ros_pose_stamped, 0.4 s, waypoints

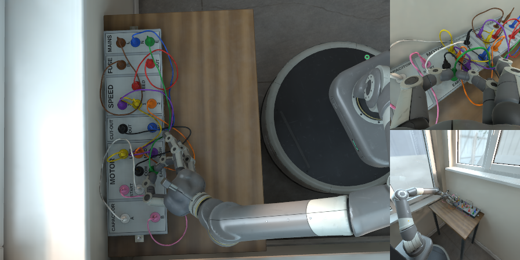R 706 -82 83, 39 -69 -61, -87 -49 -1, 4, tips 0 -16 158, 30 93 177, 0 11 161, -30 94 177. Base. Camera 614 12 1373, -4 -11 -99, -90 43 -1
pose: {position: {x: 0.7062, y: -0.0823, z: 0.0833}, orientation: {x: 0.772, y: -0.455, z: 0.386, w: 0.221}}
gripper: {position: 0.0040}
thumb: {thumb_x: 0.0000, thumb_y: -0.0158, thumb_z: 0.1583}
index: {index_x: 0.0303, index_y: 0.0934, index_z: 0.1766}
middle: {middle_x: 0.0000, middle_y: 0.0115, middle_z: 0.1609}
ring: {ring_x: -0.0303, ring_y: 0.0936, ring_z: 0.1765}
base: {forward: 0.0000, left: 0.0000, turn_left: 0.000}

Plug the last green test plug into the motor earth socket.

pose: {position: {x: 0.7057, y: -0.0817, z: 0.0775}, orientation: {x: 0.774, y: -0.453, z: 0.382, w: 0.225}}
gripper: {position: 0.0000}
thumb: {thumb_x: 0.0000, thumb_y: -0.0067, thumb_z: 0.1523}
index: {index_x: 0.0303, index_y: 0.0932, index_z: 0.1766}
middle: {middle_x: 0.0000, middle_y: -0.0025, middle_z: 0.1527}
ring: {ring_x: -0.0303, ring_y: 0.0933, ring_z: 0.1770}
